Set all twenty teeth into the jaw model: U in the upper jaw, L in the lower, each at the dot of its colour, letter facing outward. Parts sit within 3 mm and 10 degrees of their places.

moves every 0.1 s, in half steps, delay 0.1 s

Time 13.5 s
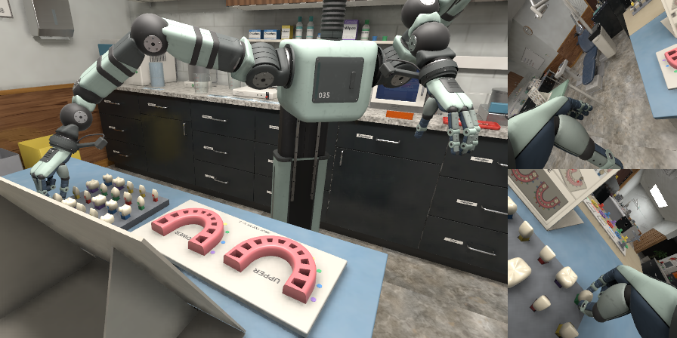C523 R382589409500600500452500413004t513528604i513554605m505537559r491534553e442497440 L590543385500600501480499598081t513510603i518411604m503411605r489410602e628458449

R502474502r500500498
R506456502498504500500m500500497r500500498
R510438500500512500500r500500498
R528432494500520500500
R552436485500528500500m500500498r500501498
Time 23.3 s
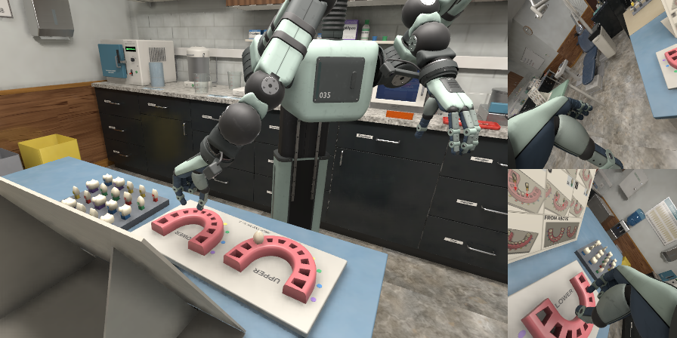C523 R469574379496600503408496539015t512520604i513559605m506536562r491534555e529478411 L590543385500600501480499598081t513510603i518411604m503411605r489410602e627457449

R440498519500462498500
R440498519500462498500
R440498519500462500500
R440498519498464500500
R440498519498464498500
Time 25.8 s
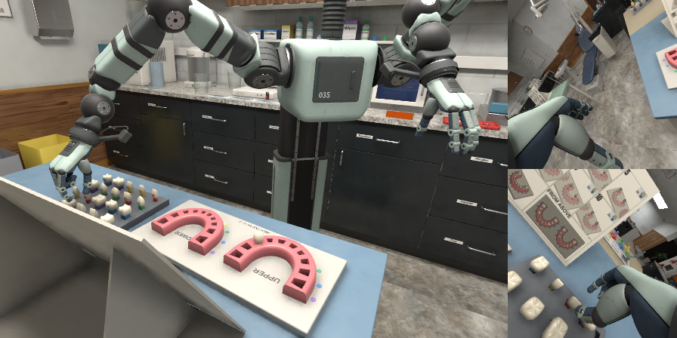C523 R402581398500600500451500413015t512520604i513559605m506536562r491534555e458485424 L590543385500600501480499598081t513510603i518411604m503411605r489410602e628458448

hold
hold
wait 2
R502510502
R502524502498498500500
R500532502
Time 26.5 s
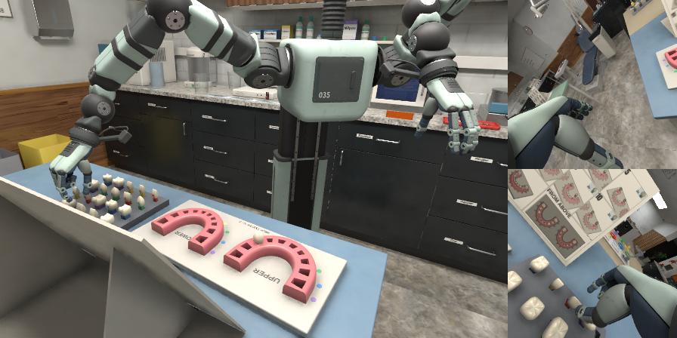C523 R402581398500600500451500413015t512520604i513559605m506536562r491534555e458485424 L590543385500600501480499598081t513510603i518411604m503411605r489410602e628457448

R500532504
R502524502
R502514502
hold
R502500504
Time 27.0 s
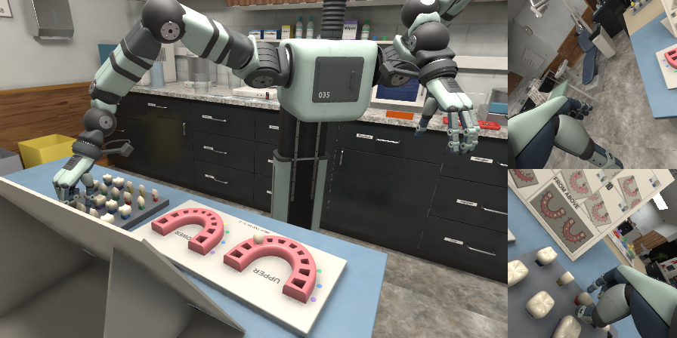C523 R402589398500600499452499412015t512520604i513559605m506536562r491534555e454490425 L590543385500600501480499598081t513510603i518411604m503411605r489410602e628457448

hold
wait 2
Rt500503500i500498500
Rt500504500i500496500
Rt500504500
Rt500504500i500496500
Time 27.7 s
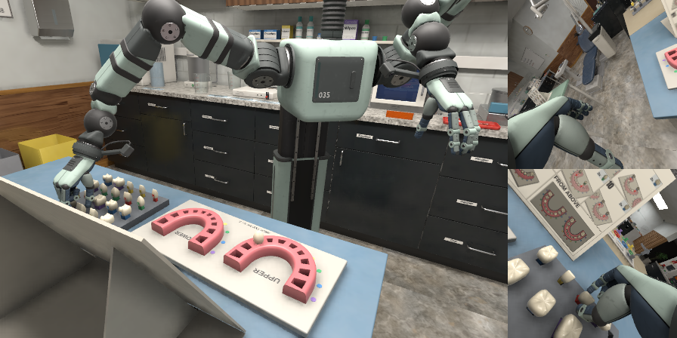C523 R402589398500600499452499412011t512523604i513556605m506536562r491534555e454490425 L590543385500600501480499598081t513510603i518411604m503411605r489410602e628457448

Rt500503500i500496500
Rt500503500i500496500
Rt500503500i500496500
Rt500504500i500496500
Rt500501500i500498500
Rt501506498i501493498m500500499r500500499
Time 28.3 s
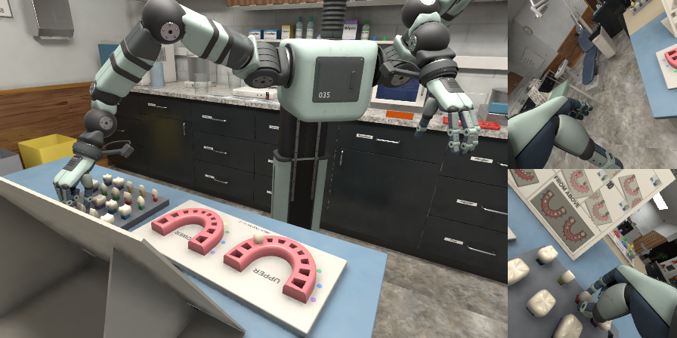C523 R402589398500600499452499412004t513527605i513551606m506536562r491534555e454490425 L590543385500600501480499598081t513510603i518411604m503411605r489410602e628457448

Rt501511496i502488495m500500497r500500497
Rt501513495i502487495
R502488502t501514495i502487495m500500497
R502474502m500500497r500500498
R506454502500508500500r500500498
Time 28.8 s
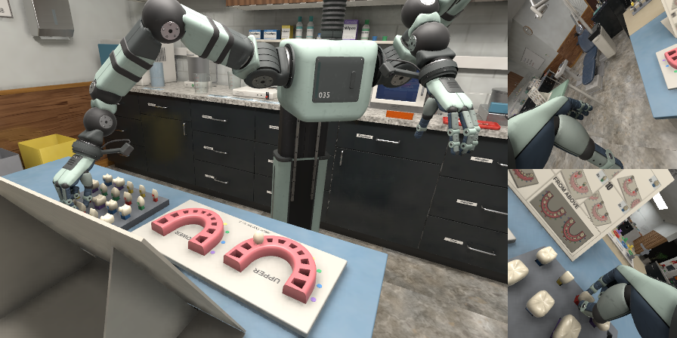C523 R402588398500600499452499412002t513528604i513550605m506536559r491534553e455490425 L590543385500600501480499598081t513510603i518411604m503411605r489410602e628457448

R512436500500520500500m500500497r500500498
R526432496500530500500
R542442492500536500500t502514496m500500497r500501498
R550460489500538500500
R552474489500538500500
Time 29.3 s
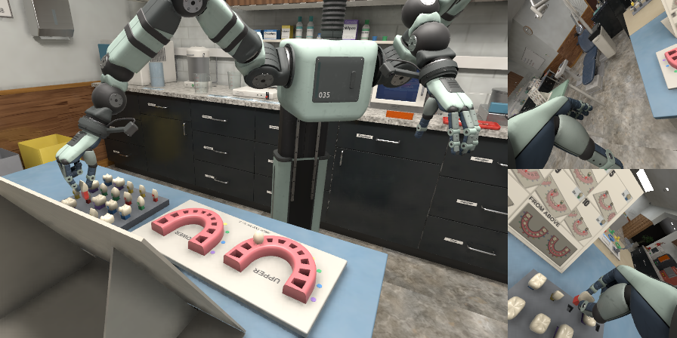C523 R410572396500600499430499428002t513528604i513550605m506537554r491535549e472475419 L590543385500600501480499598081t513510603i518411604m503411605r489410602e628457448

R552486491500540500500m500501499r500501498
R552492491500540500500
R554496489502538500500
R554496489502538500500
R554498489500540500500
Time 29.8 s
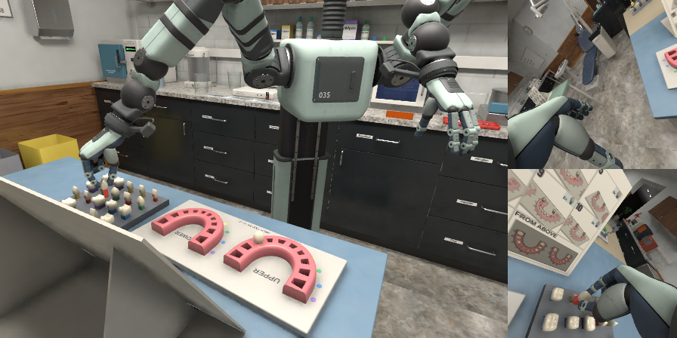C523 R422571393500600499411499454003t513528604i513550605m506537553r491536547e489471414 L590543385500600501480499598081t513510603i518411604m503411605r489410602e627457448

R554498489500540500500
R554498489500540500500
R552498489500540500500e568512491
R552498489500540500500e562512493
R554498489500540500500
